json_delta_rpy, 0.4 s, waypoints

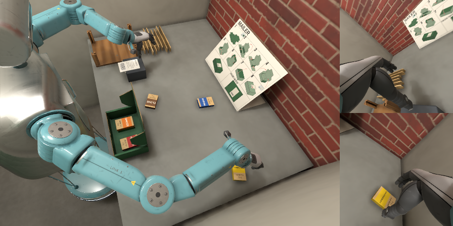R 595 -600 873, 0 0 -100, 78 -63 0, 78, tips 15 0 125, 21 93 125, 4 93 125. L 589 135 950, 25 6 -97, -95 -21 -25, 96, tips 15 8 124, 21 -103 125, 4 -102 125. Base. Camera 208 -550 1617, 33 38 -87, 81 -59 5

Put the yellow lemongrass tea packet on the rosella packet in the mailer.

{"right": {"position": {"x": 5.3, "y": -16.8, "z": -66.6}, "rotation": {"roll": -0.1, "pitch": -0.1, "yaw": -0.2}, "thumb": {"thumb_x": -0.4, "thumb_y": -0.2, "thumb_z": -0.1}, "middle": {"middle_x": 0.0, "middle_y": -0.6, "middle_z": 0.0}}, "left": {"position": {"x": 0.0, "y": 0.1, "z": 0.0}, "rotation": {"roll": 0.0, "pitch": 0.1, "yaw": 0.0}, "thumb": {"thumb_x": 0.0, "thumb_y": 0.6, "thumb_z": 0.1}, "index": {"index_x": -0.1, "index_y": 0.1, "index_z": 0.0}, "middle": {"middle_x": 0.1, "middle_y": 0.5, "middle_z": 0.0}}, "base": {"forward": -0.2, "left": 0.1, "turn_left": 0.0}}
